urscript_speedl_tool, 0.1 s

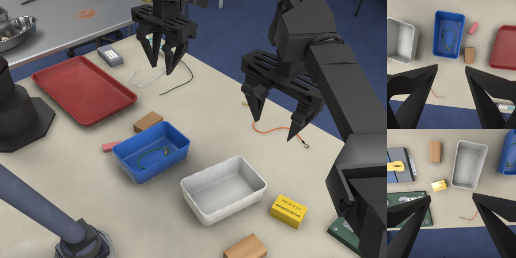R 140 414 473, -1 100 -2, -68 1 74, 66. L -61 417 661, -3 99 -10, -71 5 70, 44. Camera 635, 0 67 74, 100 -1 0

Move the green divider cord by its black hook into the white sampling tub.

speedl(in_tool([-0.058, -0.098, -0.006, 0.00, 0.00, 0.00]), a=5) # right
rq_move(0) # right
speedl(in_tool([0.039, -0.011, 0.100, 0.14, 0.24, -0.59]), a=5) # left
rq_move(160) # left
